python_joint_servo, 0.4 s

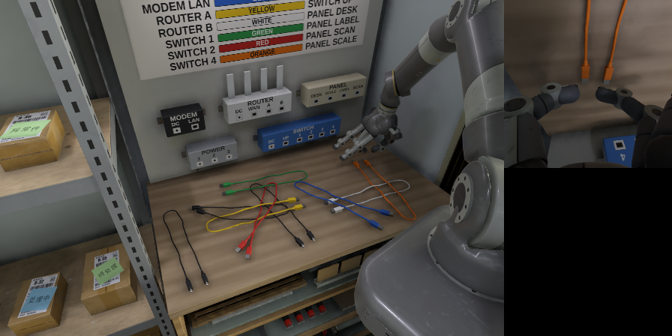R joints 52 60 12 76 -15 46 -125, 574 -452 58, 16 3 -99, 35 93 9, 21, tips 0 -23 158, 30 124 157, 0 21 160, -30 124 157. Torso joints 884. Base. Camera 2 438 711, 68 -44 -59, -56 -82 -4
arm.servo_j([0.904, 1.048, 0.204, 1.324, -0.270, 0.803, -2.177])
arm.gripper.move(0.021)
arm.move_thumb(0.000, -0.023, 0.158)
arm.move_index(0.030, 0.124, 0.157)
arm.move_middle(0.000, 0.021, 0.160)
arm.move_ring(-0.030, 0.124, 0.157)
torso.move(0.884)
base.move(0.000, 0.000, 0.000)

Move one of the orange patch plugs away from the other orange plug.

arm.servo_j([0.912, 1.116, 0.207, 1.331, -0.263, 0.720, -2.166])
arm.move_index(0.030, 0.124, 0.158)
